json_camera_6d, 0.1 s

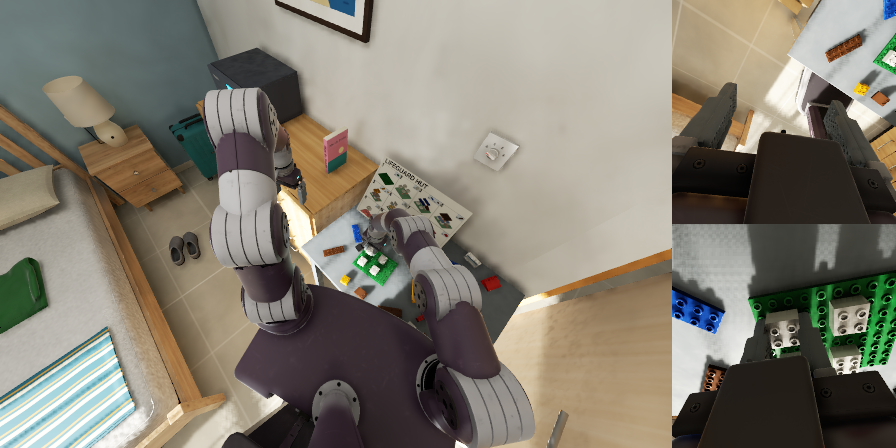R 156 115 997, -1 54 84, 78 53 -34, 31. L -160 -102 785, 0 53 85, 90 37 -23, 94. Base. Camera 936, 0 -53 -85
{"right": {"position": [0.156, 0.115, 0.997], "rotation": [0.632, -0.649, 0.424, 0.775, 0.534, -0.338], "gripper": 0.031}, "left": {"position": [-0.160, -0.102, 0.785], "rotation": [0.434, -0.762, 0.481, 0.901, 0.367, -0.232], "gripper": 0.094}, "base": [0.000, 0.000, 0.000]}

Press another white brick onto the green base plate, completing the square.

{"right": {"position": [0.156, 0.115, 0.998], "rotation": [0.632, -0.649, 0.423, 0.775, 0.534, -0.339], "gripper": 0.021}, "left": {"position": [-0.160, -0.102, 0.785], "rotation": [0.434, -0.763, 0.480, 0.901, 0.367, -0.231], "gripper": 0.094}, "base": [0.000, 0.000, 0.000]}
